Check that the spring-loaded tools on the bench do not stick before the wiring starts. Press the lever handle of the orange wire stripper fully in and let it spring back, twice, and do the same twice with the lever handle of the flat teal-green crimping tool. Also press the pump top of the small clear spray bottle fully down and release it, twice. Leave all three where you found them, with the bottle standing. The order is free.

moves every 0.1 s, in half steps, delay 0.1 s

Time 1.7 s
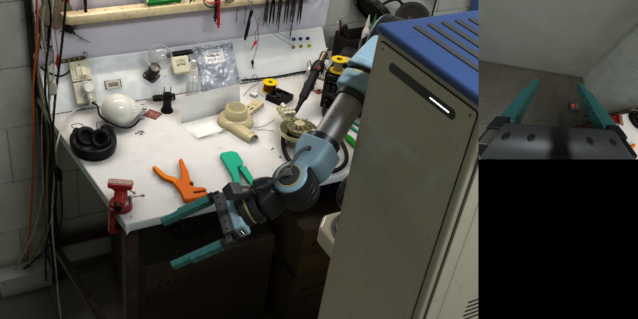C535 R485719486415551490472471591080e587646558

hold
R500504500
R500516500e500518500
R502532501e502536501
R501544503e500544500
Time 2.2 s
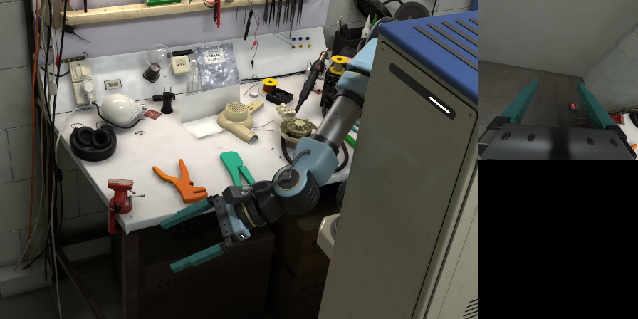C535 R485724486415551490472471591080e587650558

R499552502e494542498
R500548500e495542496
R500540500e500540500
R502536501e502540501
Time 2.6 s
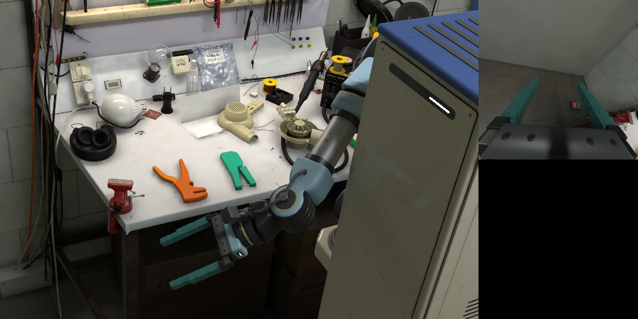C535 R485733486415551490472471591080e586657557

R499534502e504540501
R500522500e507538505
hold
hold
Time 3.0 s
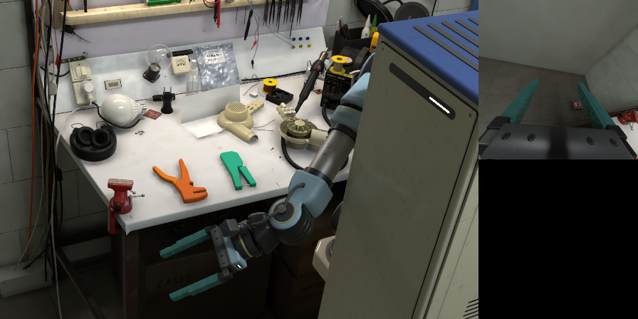C535 R485739486415551490472471591080e587667558

hold
hold
hold
R499502525498504499500
R497506554496510499500
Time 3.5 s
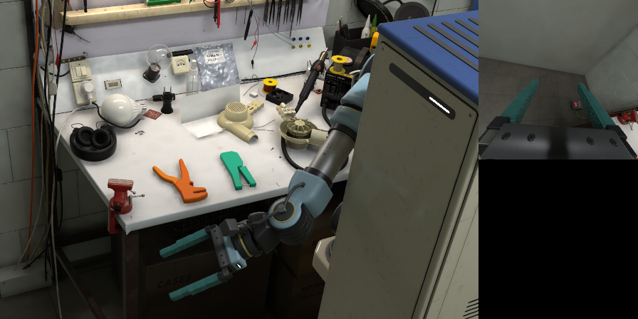C535 R485739486415551490472471591080e587666558

R496506580494516498500
R497508597493520495500
R496512609493524495500
R495514613491528495500
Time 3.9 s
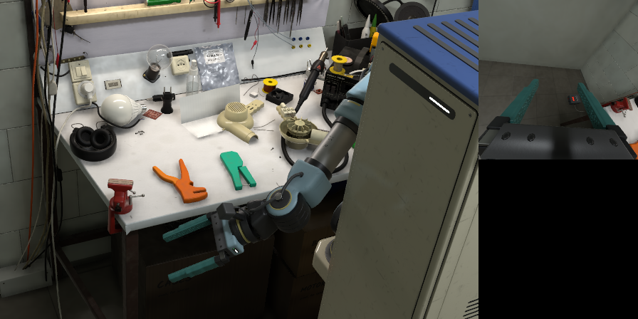C535 R484741505415553498483476596080e595666564

R494512615490532492500
R496512616490534492500
R498514616489536494500
R498516616489536494500
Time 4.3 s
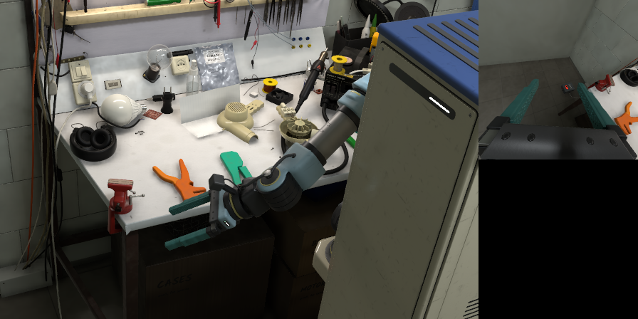C535 R483744527419557512503483599080e600666567

R497516614490536492500
R496516611490536492500
R497516612489536494500
R498516610489536494500
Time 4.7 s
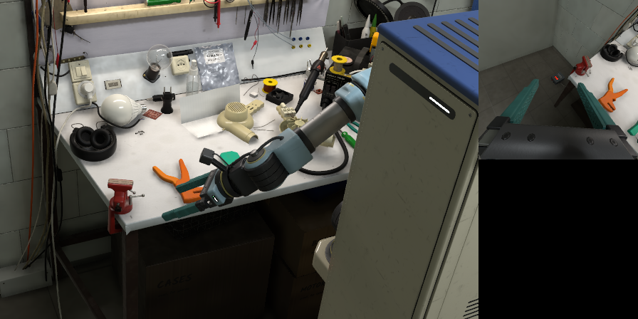C535 R482748555429563530532491594080e601666568

R498518610488538493500
R498520610488538491500
R497520612490536492500
R497522612491534495500
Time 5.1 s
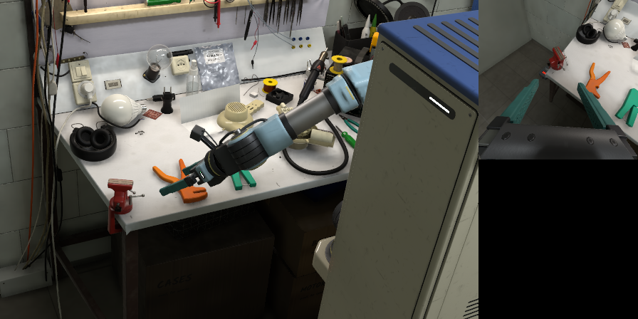C535 R482752577441570541554497584080e598666567

R497524612491534495500
R498528610489532494500
R498532606491528495500
R495534600493526495500
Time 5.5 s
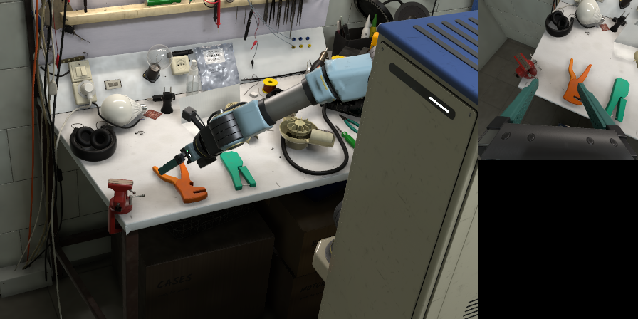C535 R481757601456576548573499568080e589666567

R495534583493522495500
R496534564494516498500
R495530543498512499500
R496526524498508499500
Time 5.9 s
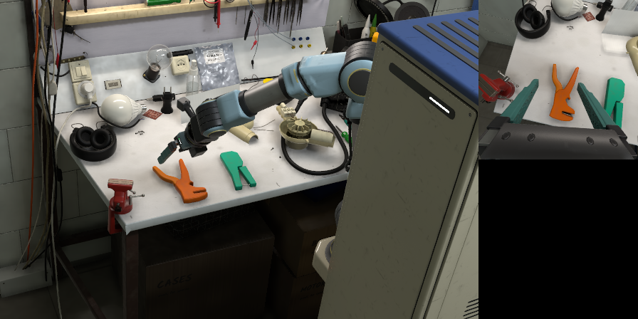C535 R480766621467580551584500554080e574668569

R498514510
hold
hold
hold
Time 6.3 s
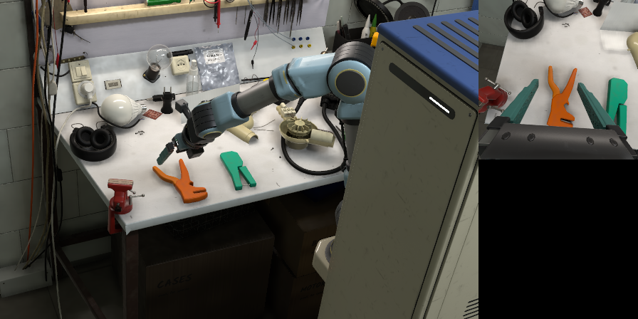C535 R480769623469580551586500552080e572668569

hold
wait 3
R511516498
R518536498
R509554510
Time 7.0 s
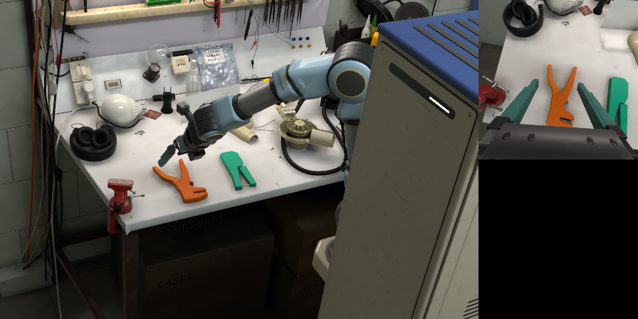C535 R482773623469580551586500552080e571668569

R497564526503500499500
R489558530
R487544525500500500500
R489526517
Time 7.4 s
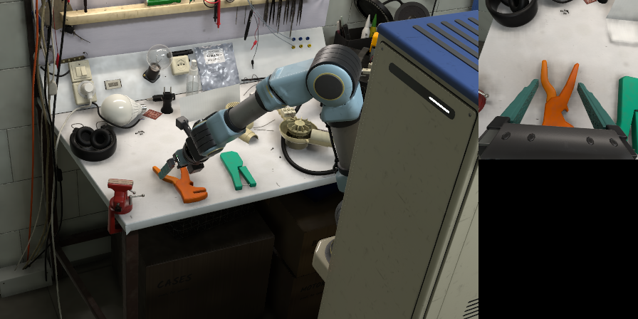C535 R480784627469580552586499552080e562671570

R494514511
hold
hold
hold
R500498500500500500460
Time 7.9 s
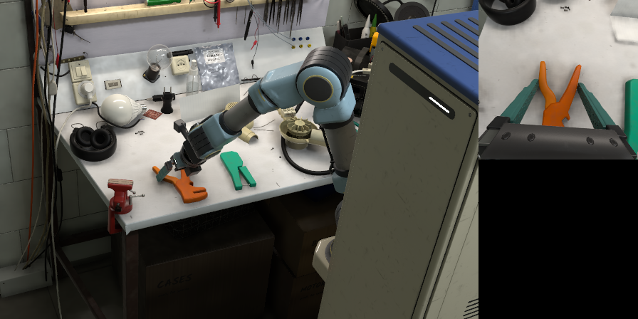C535 R479787629469580552586500552080e557673570

R500498500500500500460
R500498500500500500460
R502498501500500500490
R502498501500500500490
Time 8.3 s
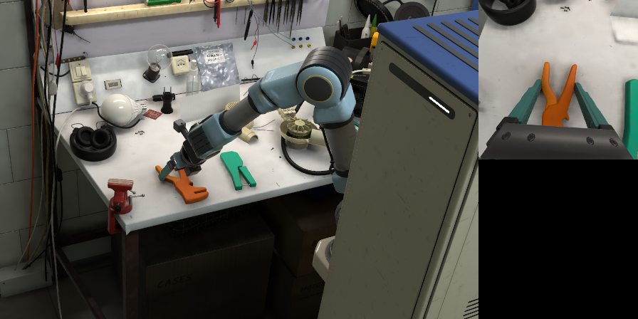C535 R479787629469580552586500552057e557673570

R500498500500500500490
R500498500500500500490
R500500500500500500490
R502498501500500500490
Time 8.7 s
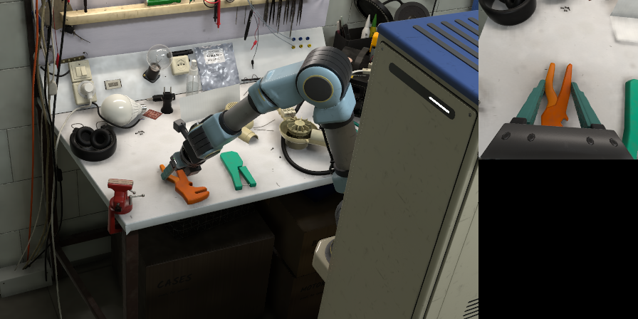C535 R479787629469580552586500552055e557673570

R501498498500500500490
R500498500500500500490
R500500500500500500490
R502498501500500500490
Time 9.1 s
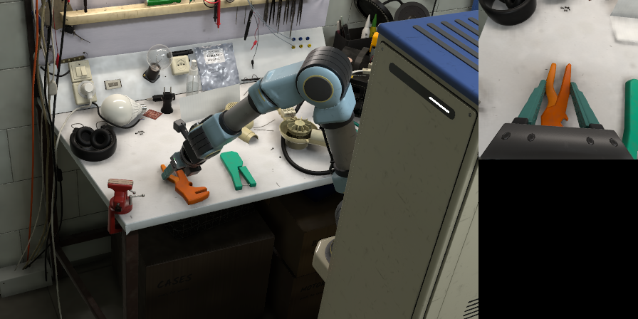C535 R479787629469580552586499552048e557673570

R502498501500500500490
R500498500500500500490
hold
hold
hold
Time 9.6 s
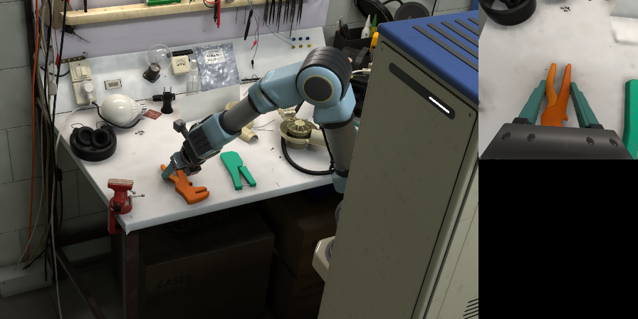C535 R479787629469580552586499552048e557673570

R502500501500500500532
hold
hold
hold
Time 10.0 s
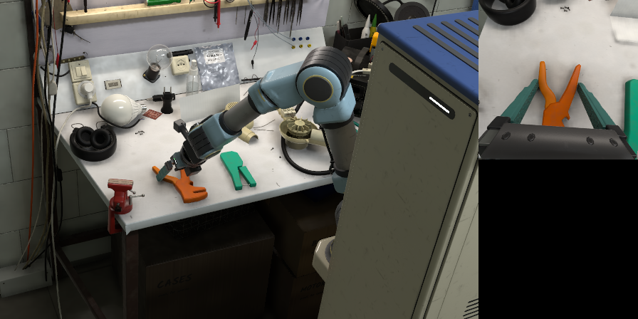C535 R479787630469580552586499552080e557673570

R500498500
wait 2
R500498500500500500460
R500498500500500500460
R500498500500500500460
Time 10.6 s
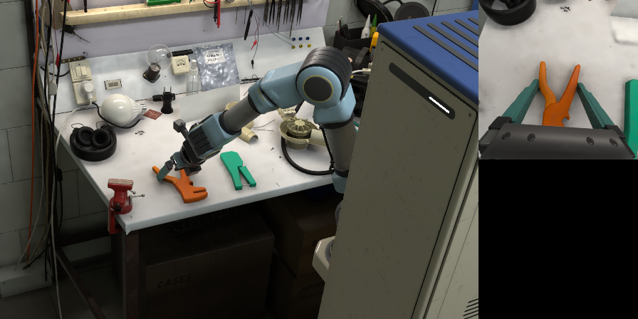C535 R479787629469580552586499552069e557673570

R502500501500500500490
R503500499500500500490
R501498498500500500490
R500498500500500500490
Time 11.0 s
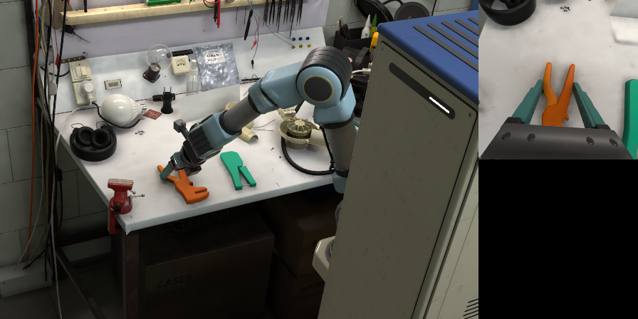C535 R479787629469580552586499552055e557673570

R500500500500500500490
R502500501500500500490
R502498501500500500490
R500498500500500500490
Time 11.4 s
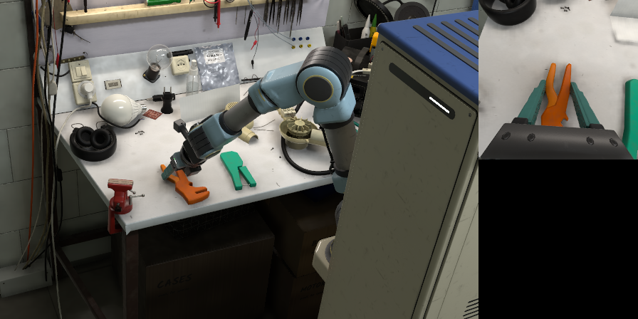C535 R479787629469580552586499552048e557673570

R500498500500500500490
R500500500500500500490
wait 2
R500498500500500500532
hold
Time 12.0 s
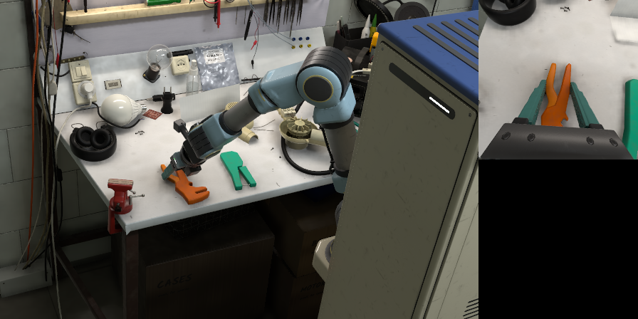C535 R479787629469580552586500552050e557673570

hold
hold
hold
hold
R507490494
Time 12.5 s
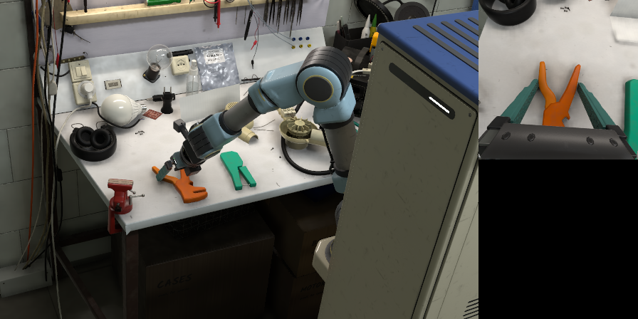C535 R479787629469580552586500552080e557673570

R512476485
R520460475498502499500
R530454470498504499500
R560464475496508499500
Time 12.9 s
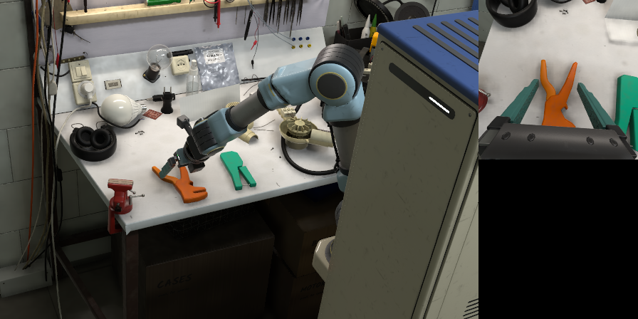C535 R483779625470580552586500550080e567669570

R589480484492514497500
R602490488489518496500
R603496491489518496500
R604500495489518494500
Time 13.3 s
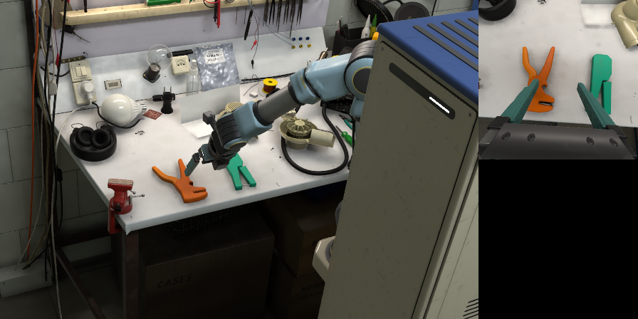C535 R504776622478584549592501540080e585666569

R601500497491518495500
R586500497492516497500
R571502498492512497500
R552502498495508496500
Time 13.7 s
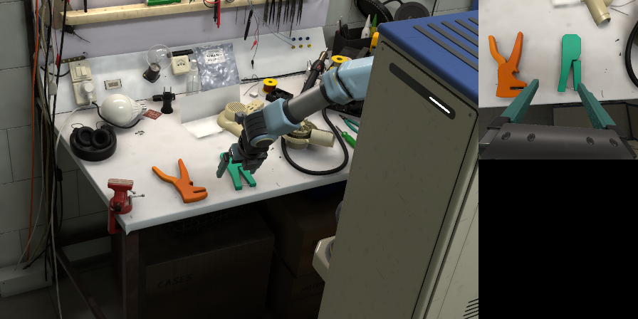C535 R521777621484587547595501530080e597666569

R537500499
R517500500
R504498501500502500500
hold
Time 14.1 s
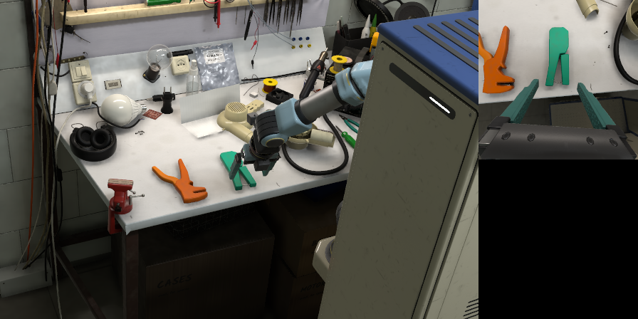C535 R528777621487588546596500528080e604666569

R500500500
R499502502
R497516509
R494532517
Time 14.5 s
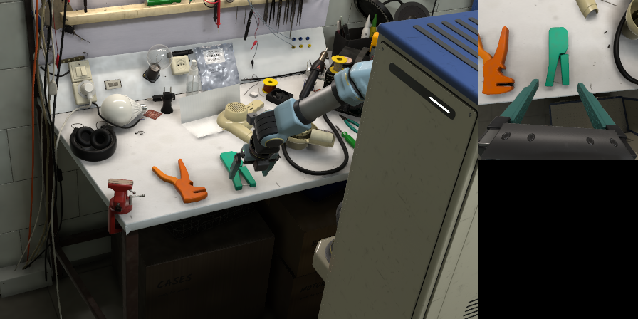C535 R528777621487588546596500527080e604666569

R494540521498502499500
R495536519
R497526514500500500500
R499514508
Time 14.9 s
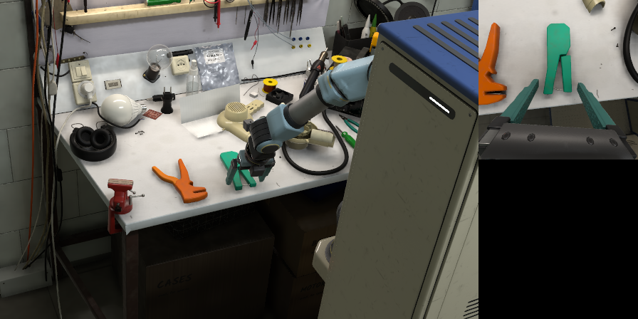C535 R526786625488588545596500526080e592666570

R501506504
R499500502
hold
hold
R500500500500500500460
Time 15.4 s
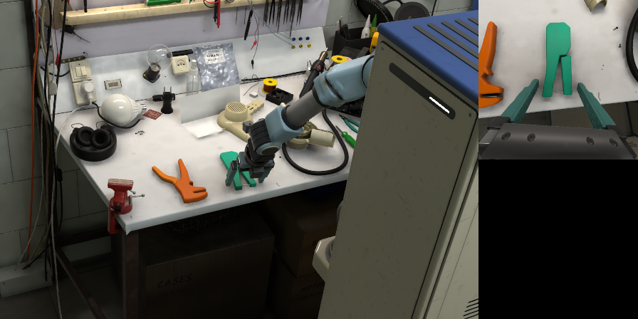C535 R526787626487588545596500526080e591666570

R500500500500500500460
R500498500500500500460
R500498500500500500467
hold
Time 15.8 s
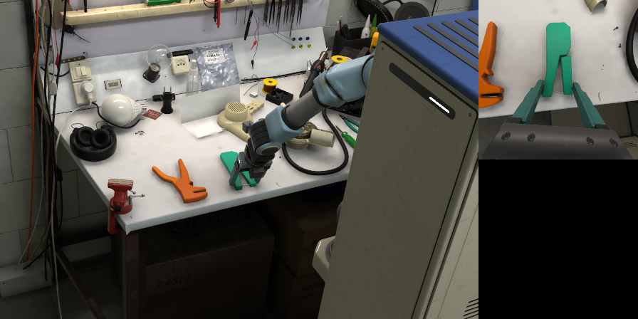C535 R526787626488588545596500526056e591666570

hold
hold
hold
R502500501500500500522
hold
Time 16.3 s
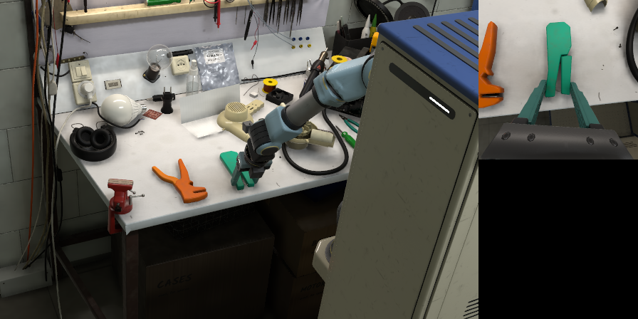C535 R526787626487588545596500526048e591666570

hold
R500498500
hold
hold
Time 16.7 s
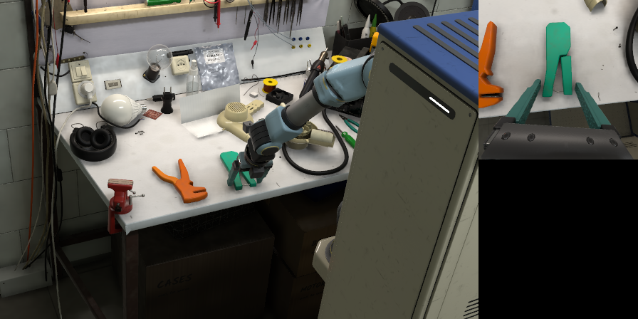C535 R526787626488588545596500526070e591666570

hold
R500500500500500500465
hold
hold
hold
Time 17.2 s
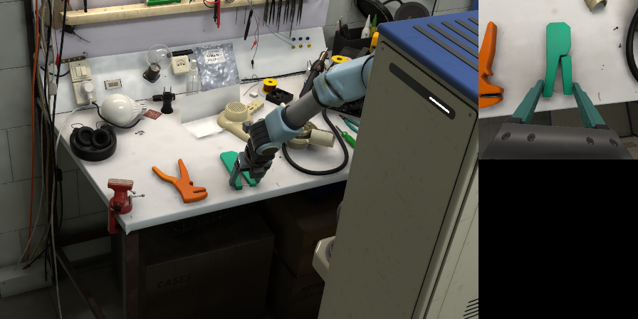C535 R526787626488588545596500526056e591666570

hold
hold
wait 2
R500498500500500500522
hold
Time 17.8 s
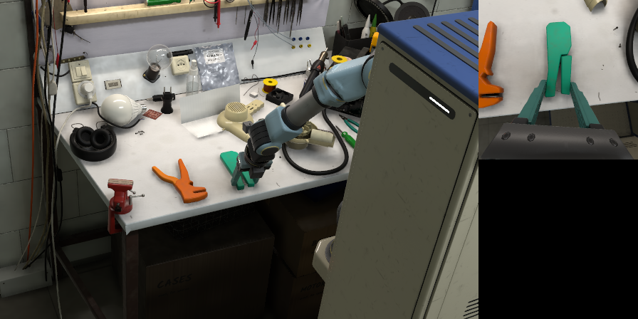C535 R526787626488588545596500526056e591666570

hold
hold
hold
hold
R502488494
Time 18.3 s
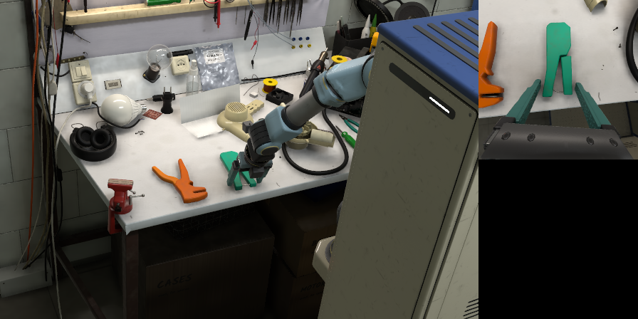C535 R526787626488588545596500526070e591666570

R505472487
R506454483
R504440489502498501500
R493428519504496501500
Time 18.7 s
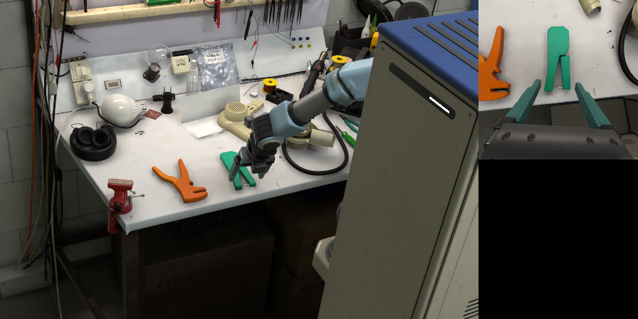C535 R527780623487588546596500527070e598666569

R483422551504494501460
R478426571506494502460
R476432578506494502460
R474440584506494502460
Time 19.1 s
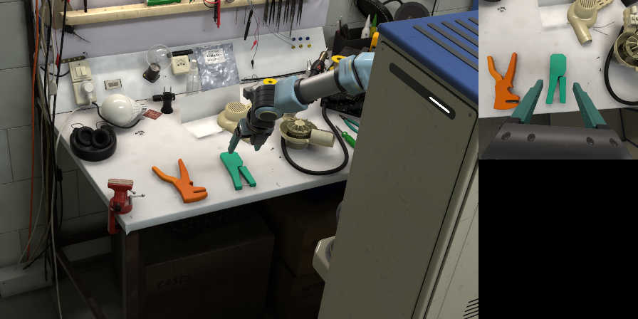C535 R522762637484586548595501531052e604666570

R471448590508492503460
R468460593509490503460
R467468596509490503466
R468474599508492503500
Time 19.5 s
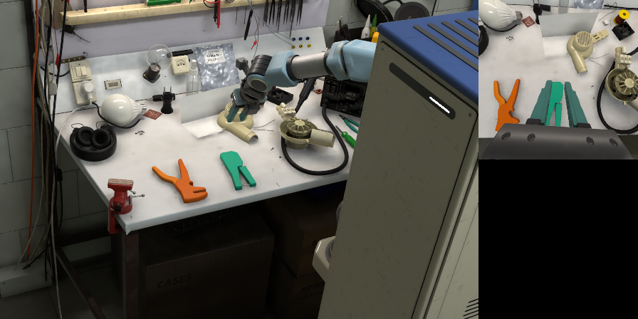C535 R516753654479584551593501537021e598666571

R468478599507492505500
R468482599509490505500
R468484599509490503500
R472490581508492503500
